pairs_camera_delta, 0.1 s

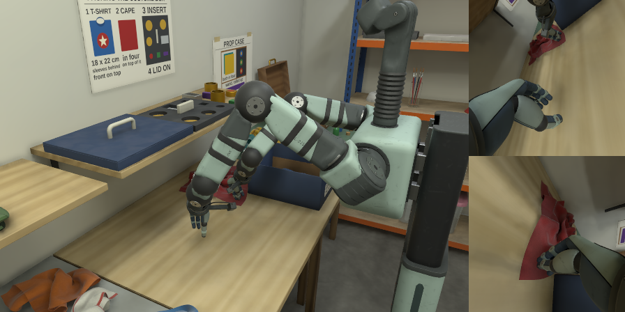R 13 157 1379, 20 84 51, -55 -33 76, 0, tips 12 37 105, 18 44 106, 4 41 106, -11 38 102. L -94 218 1076, 1 92 39, 21 38 -90, 32, tips 13 -17 104, 18 -62 106, 4 -62 105, -11 -62 103. Base. Camera 693, 0 -92 -39

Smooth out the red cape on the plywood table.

R: position x=+8 y=+7 z=-14 rotation rx=-1.3 ry=-1.4 rz=+0.7 thumb thumb_x=+1 thumb_y=+9 thumb_z=-3 index index_x=-1 index_y=-6 index_z=-2 middle middle_x=+0 middle_y=-2 middle_z=-1 ring ring_x=+0 ring_y=+1 ring_z=+0 | L: position x=+0 y=+0 z=+0 rotation rx=+0.1 ry=+0.0 rz=+0.0 grip=+1 thumb thumb_x=+0 thumb_y=+0 thumb_z=+0 index index_x=+0 index_y=+1 index_z=+0 middle middle_x=+0 middle_y=+0 middle_z=+0 ring ring_x=+0 ring_y=+0 ring_z=+0
